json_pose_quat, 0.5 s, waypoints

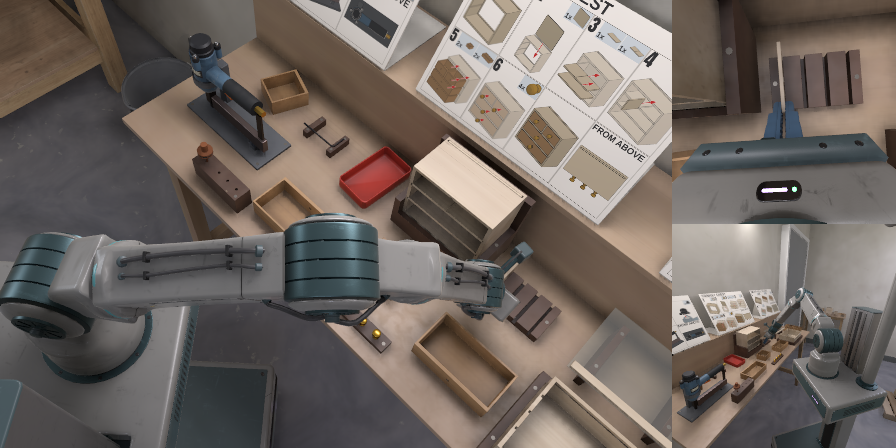R 214 -651 45, 36 -34 -87, -69 -72 0, 4. Base. Camera -240 -341 1030, 51 -2 -86, 4 -100 4
{"arm": {"position": [0.214, -0.651, 0.045], "rotation": [0.095, 0.897, -0.360, 0.240], "gripper": 0.004}, "base": [0.000, 0.000, 0.000]}

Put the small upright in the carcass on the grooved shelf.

{"arm": {"position": [0.212, -0.649, 0.079], "gripper": 0.000}}
